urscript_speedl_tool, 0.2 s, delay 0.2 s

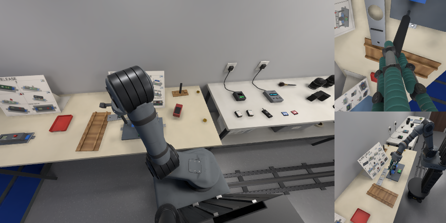R -307 597 421, -41 87 28, 71 50 -50, 22. Base. Head -13 54. Camera 760, 0 80 59, 100 0 0

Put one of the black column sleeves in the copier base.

speedl(in_tool([0.002, 0.022, 0.036, 0.00, 0.00, 0.00]), a=5)
rq_move(225)
set_base([0.000, 0.000, 0.00])
set_head([0.00, 0.00])
